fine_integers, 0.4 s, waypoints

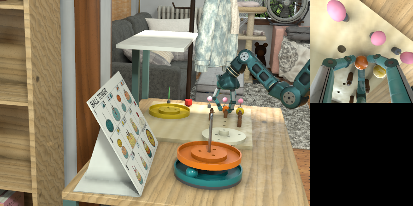R 484 -210 39, -1 0 -100, -100 -2 1, 32, tips 0 -24 152, 21 12 152, -20 12 152. Base. Camera 431 1729 585, 18 -95 -27, -98 -20 3
48435,-20983,3909,22436,-21902,-39,3156,0,-2448,15189,2108,1217,15190,-2027,1171,15223,0,0,0

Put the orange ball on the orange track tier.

48851,-19771,7445,22819,-21509,-4,1681,0,-1919,15003,1366,751,14923,-1199,712,14864,-1,0,1
